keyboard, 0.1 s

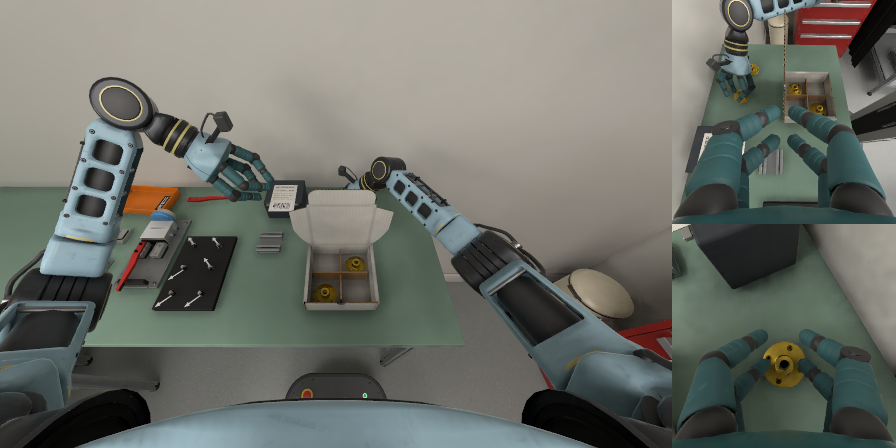R 17 546 506, -52 82 24, 42 0 91, 32, tips 19 -24 131, 19 24 131, -19 24 131, -19 -24 131. L -153 313 340, 70 71 0, 0 0 -100, 7, tips 19 12 131, 19 -12 131, -19 -12 131, -19 12 131. Base. Head 0 52. Camera 1433, 0 79 61, 100 0 0

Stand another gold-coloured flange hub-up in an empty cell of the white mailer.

R> x1 thumb 0 3 0 index 0 -3 0 middle 0 -3 0 ring 0 3 0 L> x1
